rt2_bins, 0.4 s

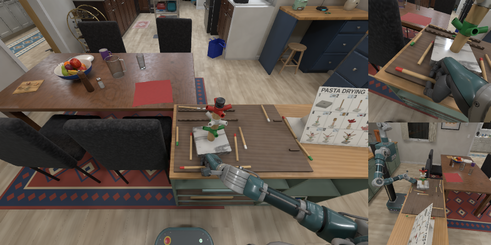R 396 -85 11, 2 43 -90, 100 0 3, 5, tips 18 32 106, 19 59 108, 6 44 65, -10 43 58, -22 42 52. Base. Head 0 50. Camera 129 -4 668, 64 0 -77, 0 -100 0

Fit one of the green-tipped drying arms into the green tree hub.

0 128 128 128 128 128 128 224 128 126 128 128 133 128 128 127 135 128 126 132 128 127 131 128 128 128 128 128
